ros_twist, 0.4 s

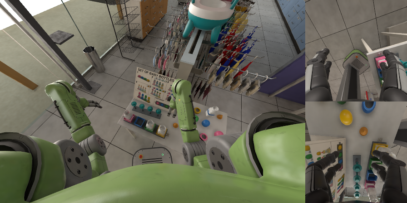R 400 -174 187, -1 1 -100, -93 38 1, 81, tips 18 -49 146, 18 48 146, -18 49 146, -18 -49 146. L 410 396 216, 0 0 -100, 67 -75 0, 126, tips 18 74 147, 18 -74 147, -18 -74 147, -18 74 147. Base. Camera 98 -5 846, 50 -4 -87, -8 -100 0

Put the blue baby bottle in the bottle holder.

right_twist: {linear: {x: 0.023, y: -0.257, z: 0.000}, angular: {x: 0.00, y: 0.00, z: 0.13}}
right_gripper: {position: 0.082}
right_thumb: {thumb_x: 0.000, thumb_y: 0.000, thumb_z: 0.000}
right_index: {index_x: 0.000, index_y: 0.000, index_z: 0.000}
right_middle: {middle_x: 0.000, middle_y: 0.000, middle_z: 0.000}
right_ring: {ring_x: 0.000, ring_y: 0.000, ring_z: 0.000}
left_twist: {linear: {x: 0.000, y: 0.000, z: 0.000}, angular: {x: 0.00, y: 0.00, z: 0.00}}
left_gripper: {position: 0.126}
left_thumb: {thumb_x: 0.000, thumb_y: 0.000, thumb_z: 0.000}
left_index: {index_x: 0.000, index_y: 0.000, index_z: 0.000}
left_middle: {middle_x: 0.000, middle_y: 0.000, middle_z: 0.000}
left_ring: {ring_x: 0.000, ring_y: 0.000, ring_z: 0.000}
cmd_vel: {linear: {x: 0.000, y: 0.000}, angular: {z: 0.000}}
